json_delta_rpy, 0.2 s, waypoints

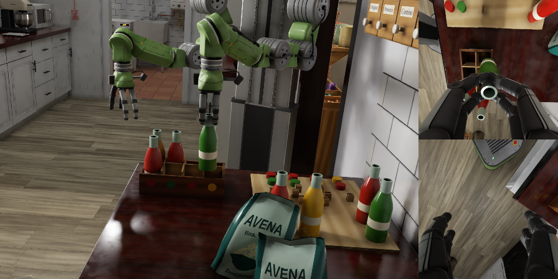R 419 -350 164, 0 0 -100, 49 87 0, 126, tips 18 -74 147, 18 74 147, -18 74 147, -18 -74 147. L 564 85 248, -1 1 -100, 90 44 0, 0, tips 19 5 144, 18 -4 145, -18 -4 145, -18 5 145. Base. Camera 1609 632 604, -84 -43 -33, -48 88 6

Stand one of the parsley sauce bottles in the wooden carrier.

{"right": {"position": {"x": -0.2, "y": -0.3, "z": 0.2}, "index": {"index_x": 0.0, "index_y": -0.1, "index_z": 0.0}, "middle": {"middle_x": 0.0, "middle_y": -0.1, "middle_z": 0.0}}, "left": {"position": {"x": 15.5, "y": -49.2, "z": 2.3}, "rotation": {"roll": -0.3, "pitch": -0.4, "yaw": 0.0}, "thumb": {"thumb_x": -0.3, "thumb_y": -28.4, "thumb_z": -19.6}, "index": {"index_x": 0.0, "index_y": 40.0, "index_z": -32.9}, "middle": {"middle_x": 0.0, "middle_y": 40.7, "middle_z": -33.8}, "ring": {"ring_x": 0.0, "ring_y": -41.8, "ring_z": -34.8}}}
